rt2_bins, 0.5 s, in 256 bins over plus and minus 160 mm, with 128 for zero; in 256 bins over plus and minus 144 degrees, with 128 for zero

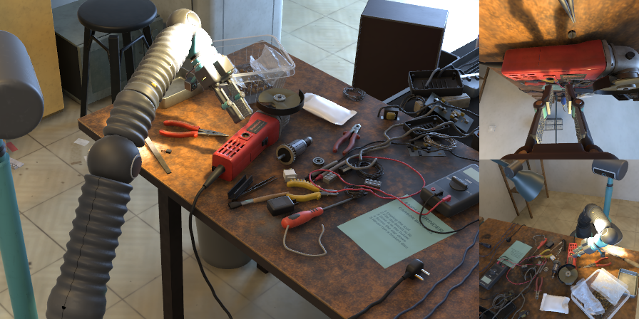R 384 508 105, 59 -42 -70, 56 83 -2, 22. Camera 411 -1012 1095, -1 80 -59, 100 4 2

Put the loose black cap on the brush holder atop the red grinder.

0 125 146 118 145 148 134 196
